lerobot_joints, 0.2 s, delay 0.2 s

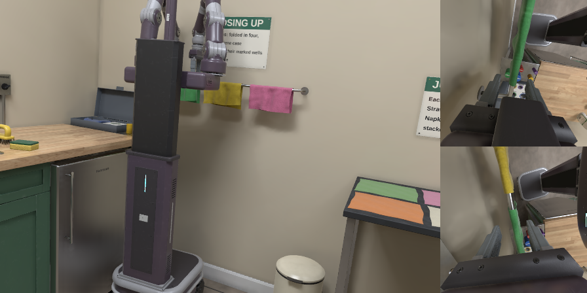R joints -38 17 1 117 0 45 -47, 330 25 1312, 0 0 -100, -100 9 0, 54. L joints 1 6 5 128 0 41 -96, 346 193 1311, 0 0 -100, -100 9 0, 54. Torso joints 985. Base. Camera -1623 -848 1270, 93 32 -18, 34 -94 9
{"right_j1.pos": -38.4, "right_j2.pos": 16.5, "right_j3.pos": 0.8, "right_j4.pos": 117.3, "right_j5.pos": 0.0, "right_j6.pos": 45.4, "right_j7.pos": -46.6, "right_grip.pos": 58, "left_j1.pos": 0.7, "left_j2.pos": 6.1, "left_j3.pos": 4.7, "left_j4.pos": 128.2, "left_j5.pos": -0.2, "left_j6.pos": 41.1, "left_j7.pos": -95.9, "left_grip.pos": 58, "t1.pos": 985.1, "forward.pos": 0.0, "left.pos": 0.0, "turn_left.pos": 0.0}

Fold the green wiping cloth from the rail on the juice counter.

{"right_j1.pos": -38.4, "right_j2.pos": 17.2, "right_j3.pos": 1.6, "right_j4.pos": 117.6, "right_j5.pos": 0.0, "right_j6.pos": 43.7, "right_j7.pos": -46.6, "right_grip.pos": 54, "left_j1.pos": 0.4, "left_j2.pos": 6.7, "left_j3.pos": 5.7, "left_j4.pos": 128.7, "left_j5.pos": -0.2, "left_j6.pos": 39.0, "left_j7.pos": -95.6, "left_grip.pos": 53, "t1.pos": 985.1, "forward.pos": 0.1, "left.pos": 0.0, "turn_left.pos": 0.0}
